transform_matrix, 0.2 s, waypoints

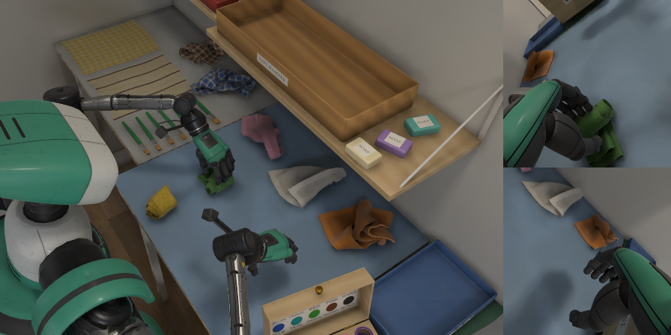R 441 -208 129, 1 0 -100, 99 11 1, 60, tips 15 9 124, 21 84 125, 4 84 125, -13 85 121, -27 87 109. L 509 147 45, 1 -5 -100, -18 98 -5, 40, tips 15 -19 124, 21 -74 125, 4 -74 125, -12 -75 121, -28 -77 109. Base. Camera 79 -652 1092, 39 54 -75, 82 -57 1
right matrix: -0.113 0.994 0.006 0.441 0.994 0.113 -0.002 -0.208 -0.002 0.006 -1.000 0.129; gripper: 0.060; thumb: 0.015 0.009 0.124; index: 0.021 0.084 0.125; middle: 0.004 0.084 0.125; ring: -0.013 0.085 0.121; little: -0.027 0.087 0.109
left matrix: -0.984 -0.176 0.005 0.509 -0.176 0.983 -0.049 0.147 0.004 -0.049 -0.999 0.045; gripper: 0.040; thumb: 0.015 -0.019 0.124; index: 0.021 -0.074 0.125; middle: 0.004 -0.074 0.125; ring: -0.012 -0.075 0.121; little: -0.028 -0.077 0.109
base: 0.000 0.000 0.000

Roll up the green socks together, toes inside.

right middle: 0.004 0.085 0.125
left matrix: -0.984 -0.176 -0.019 0.509 -0.177 0.981 0.085 0.145 0.004 0.087 -0.996 0.049; gripper: 0.034; thumb: 0.015 -0.023 0.124; index: 0.021 -0.072 0.125; middle: 0.004 -0.073 0.125; ring: -0.012 -0.071 0.121; little: -0.028 -0.073 0.109
